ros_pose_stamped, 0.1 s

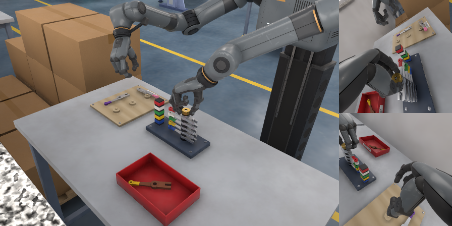R 636 -275 161, -22 24 -94, 86 50 -7, 22, tips 17 20 107, 26 73 109, 6 44 75, -13 40 67. L 604 -4 132, 2 0 -100, -45 89 -1, 21, tips 17 -28 123, 25 -66 125, 6 -65 125, -14 -42 57. Base. Camera 1130 561 619, -53 -65 -55, -78 62 2
right_pose: {position: {x: 0.6363, y: -0.2749, z: 0.1610}, orientation: {x: -0.496, y: -0.852, z: -0.051, w: 0.158}}
right_gripper: {position: 0.0219}
right_thumb: {thumb_x: 0.0172, thumb_y: 0.0198, thumb_z: 0.1074}
right_index: {index_x: 0.0263, index_y: 0.0729, index_z: 0.1095}
right_middle: {middle_x: 0.0056, middle_y: 0.0436, middle_z: 0.0746}
right_ring: {ring_x: -0.0131, ring_y: 0.0402, ring_z: 0.0668}
left_pose: {position: {x: 0.6040, y: -0.0036, z: 0.1316}, orientation: {x: -0.233, y: 0.972, z: -0.004, w: 0.007}}
left_gripper: {position: 0.0212}
left_thumb: {thumb_x: 0.0168, thumb_y: -0.0278, thumb_z: 0.1230}
left_index: {index_x: 0.0253, index_y: -0.0662, index_z: 0.1246}
left_middle: {middle_x: 0.0056, middle_y: -0.0647, middle_z: 0.1245}
left_ring: {ring_x: -0.0135, ring_y: -0.0424, ring_z: 0.0567}
base: {forward: 0.0000, left: 0.0000, turn_left: 0.000}

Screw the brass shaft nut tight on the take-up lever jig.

right_pose: {position: {x: 0.6367, y: -0.2747, z: 0.1608}, orientation: {x: -0.496, y: -0.852, z: -0.051, w: 0.158}}
right_gripper: {position: 0.0220}
right_thumb: {thumb_x: 0.0172, thumb_y: 0.0199, thumb_z: 0.1074}
right_index: {index_x: 0.0265, index_y: 0.0730, index_z: 0.1094}
right_middle: {middle_x: 0.0056, middle_y: 0.0435, middle_z: 0.0742}
right_ring: {ring_x: -0.0132, ring_y: 0.0400, ring_z: 0.0664}
left_pose: {position: {x: 0.6055, y: -0.0035, z: 0.1324}, orientation: {x: -0.156, y: 0.988, z: -0.001, w: 0.004}}
left_gripper: {position: 0.0066}
left_thumb: {thumb_x: 0.0181, thumb_y: -0.0443, thumb_z: 0.1182}
left_index: {index_x: 0.0244, index_y: -0.0580, index_z: 0.1220}
left_middle: {middle_x: 0.0056, middle_y: -0.0564, middle_z: 0.1206}
left_ring: {ring_x: -0.0133, ring_y: -0.0416, ring_z: 0.0572}
base: {forward: 0.0001, left: 0.0000, turn_left: 0.000}
